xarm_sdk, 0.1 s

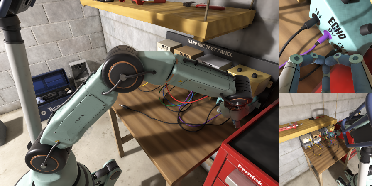R 664 -231 33, 52 11 -85, 38 -92 11, 2, tips 0 -8 133, 7 4 129, -8 7 134. Base. Camera 96 -428 535, 40 70 -60, 84 -53 -6
arm.set_servo_cartesian([663.6, -230.6, 33.5, 172.6, -31.6, 26.1])
arm.set_gripper_position(12)
arm.move_thumb(0.0, -8.4, 133.2)
arm.move_index(7.4, 4.4, 128.9)
arm.move_middle(-7.6, 6.7, 134.0)
base.move(0.0, 0.0, 0.0)

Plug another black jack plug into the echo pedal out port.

arm.set_servo_cartesian([674.4, -231.0, 33.3, 172.5, -31.7, 26.1])
arm.set_gripper_position(0)
arm.move_thumb(0.0, -0.9, 127.7)
arm.move_index(4.9, 2.9, 127.3)
arm.move_middle(2.0, -1.3, 125.5)
